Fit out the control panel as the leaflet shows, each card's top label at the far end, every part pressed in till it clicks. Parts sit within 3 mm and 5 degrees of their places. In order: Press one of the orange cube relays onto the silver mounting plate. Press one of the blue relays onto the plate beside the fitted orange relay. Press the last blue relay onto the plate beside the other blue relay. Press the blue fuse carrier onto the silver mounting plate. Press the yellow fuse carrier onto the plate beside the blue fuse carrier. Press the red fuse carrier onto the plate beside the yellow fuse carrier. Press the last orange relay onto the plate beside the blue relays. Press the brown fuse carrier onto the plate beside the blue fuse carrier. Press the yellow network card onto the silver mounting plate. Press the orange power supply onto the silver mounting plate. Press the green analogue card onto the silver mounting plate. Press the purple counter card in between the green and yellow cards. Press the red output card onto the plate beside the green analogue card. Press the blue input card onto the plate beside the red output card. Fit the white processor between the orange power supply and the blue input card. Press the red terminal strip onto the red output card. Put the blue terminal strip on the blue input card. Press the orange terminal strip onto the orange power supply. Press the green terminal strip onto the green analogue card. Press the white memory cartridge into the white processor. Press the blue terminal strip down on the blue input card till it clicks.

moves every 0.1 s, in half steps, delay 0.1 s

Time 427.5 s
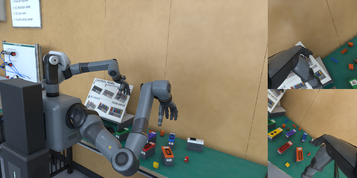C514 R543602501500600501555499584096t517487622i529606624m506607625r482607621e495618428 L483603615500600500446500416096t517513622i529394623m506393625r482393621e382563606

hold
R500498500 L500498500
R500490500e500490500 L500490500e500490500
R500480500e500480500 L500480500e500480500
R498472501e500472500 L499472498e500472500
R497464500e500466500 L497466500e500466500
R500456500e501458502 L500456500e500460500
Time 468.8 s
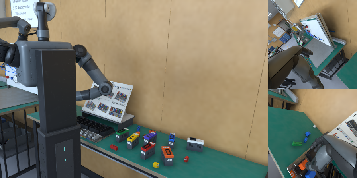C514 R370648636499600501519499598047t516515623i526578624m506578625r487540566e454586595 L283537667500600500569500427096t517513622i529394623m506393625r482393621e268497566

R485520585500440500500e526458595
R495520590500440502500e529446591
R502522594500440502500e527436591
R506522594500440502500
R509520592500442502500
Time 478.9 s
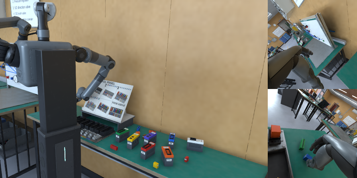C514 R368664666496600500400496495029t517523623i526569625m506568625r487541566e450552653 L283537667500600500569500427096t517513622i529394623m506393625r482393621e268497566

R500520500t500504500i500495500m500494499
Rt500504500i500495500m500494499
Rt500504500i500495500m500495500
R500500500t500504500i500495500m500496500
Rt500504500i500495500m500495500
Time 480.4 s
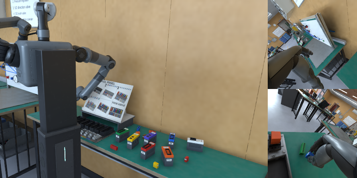C514 R364658661496600500400496493008t517533623i524558624m506557624r487541561e451549653 L283537667500600500569500427096t517513622i529394623m506393625r482393621e268497566

R466464453500494500500r500501497
R477478469
R489488482498498500500
Rr500501498
R498498498
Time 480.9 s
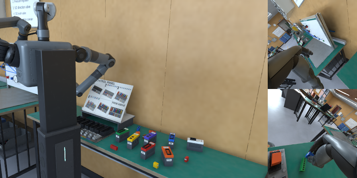C514 R357650650496600500401496489008t517533623i524558624m506557624r487542558e450546655 L283537667500600500569500427096t517513622i529394623m506393625r482393621e268497566

hold
hold
hold
B498500494
B493500484
B488500471
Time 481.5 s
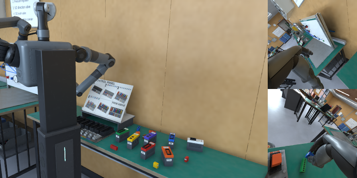C514 R357650650496600499401496490008t517533623i524558624m506557624r486542556e451546654 L283538667500600500568500427096t517513622i529394623m506393625r482393621e268497566

R506498498 L508496498 B483501459
R508498498 B479501449
L510498498 B476501441
B473502435
L500500498 B470502427
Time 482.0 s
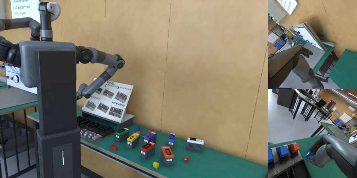C514 R380650644496600500400496505008t517533623i524558624m506557624r486542556e473546634 L309537673500600500556500417096t517513622i529394623m506393625r482393621e278497576

B468502424
R501498498 B467502423
B467503421
L501498497 B467503420
B468503425
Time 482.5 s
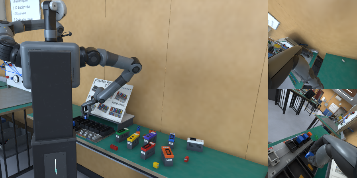C514 R417650626496600501406496533008t517533623i524558624m506557624r486542556e503546590 L358537673500600500531500405096t517513622i529394623m506393625r482393621e300497589

B470502431
L496500500 B473502438
B476502444
L494502502 B480501452
B484501463
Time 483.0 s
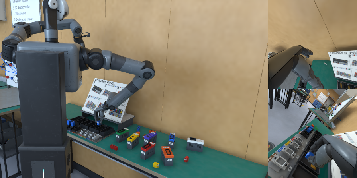C514 R446650598496600502418496558008t517533623i524558624m506557624r486542556e520546537 L402537660500600500503500400096t517513622i529394623m506393625r482393621e325497595

R497500503 B488501474
L496502504 B493501484
R496500504 L493500504
hold
L497502506
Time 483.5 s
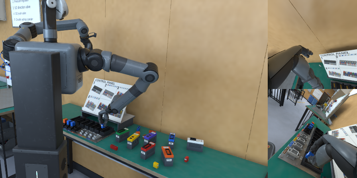C514 R452650590496600503422495563008t517533623i524558624m506557624r486542556e521546527 L412537654500600500497500400096t517513622i529394623m506393625r482393621e329497595

hold
hold
R502500496
hold
hold
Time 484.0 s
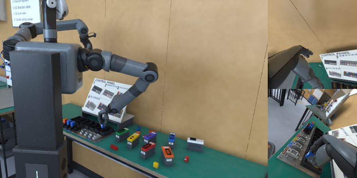C514 R452650591496600503422496563008t517533623i524558624m506557624r486542556e521546528 L412537655500600500497500400096t517513622i529394623m506393625r482393621e329497595

hold
R494500500 B500500500
R486502497500498500500
R471502492
R455506490500496500500
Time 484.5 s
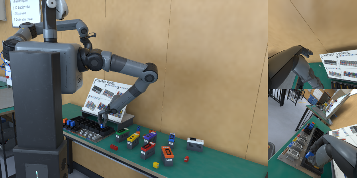C514 R450650591496600502422496563008t517533623i524558624m506557624r486542556e521547528 L412537655500600500497500400096t517513622i529394623m506393625r482393621e329497595

R438512489500494500500
R432518489500492500500
R441522490500494500500
R455524493500496500500
R473518495
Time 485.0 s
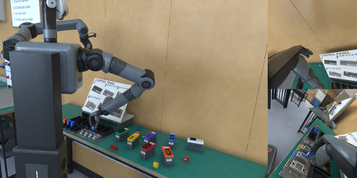C514 R435654588496600502419496559008t517533623i524558624m506557624r486542556e517557531 L412537655500600500497500400096t517513622i529394623m506393625r482393621e329497595

R489512497
hold
R499502499
hold
R500500500
